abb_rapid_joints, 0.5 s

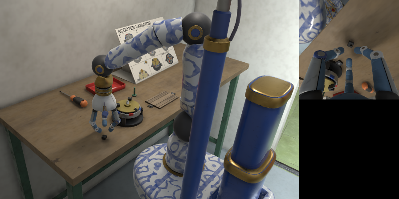R joints -68 -3 -37 127 -2 56 10, 331 153 47, 0 0 -100, 93 37 0, 30, tips 0 -23 146, 20 12 146, -20 12 146. Torso joints 413. Base. Camera -329 700 667, 55 -67 -50, -75 -66 6
MoveAbsJ [-67.9,-2.8,-37.3,126.7,-2.1,55.5,10.2], vmax, fine, tool0;
g_MoveTo 30.0;
Set_thumb [0.0,-22.9,146.4];
Set_index [20.2,11.5,146.3];
Set_middle [-19.6,11.7,146.4];
Set_torso [413.4];
Set_base [0.0,0.0,0.0];

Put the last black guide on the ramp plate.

MoveAbsJ [-64.3,-2.5,-32.3,127.1,-1.8,54.8,66.0], vmax, fine, tool0;
g_MoveTo 29.9;
Set_thumb [0.0,-23.0,146.4];
Set_index [19.4,11.1,146.3];
Set_middle [-19.8,11.6,146.4];
Set_base [-0.1,0.0,0.0];
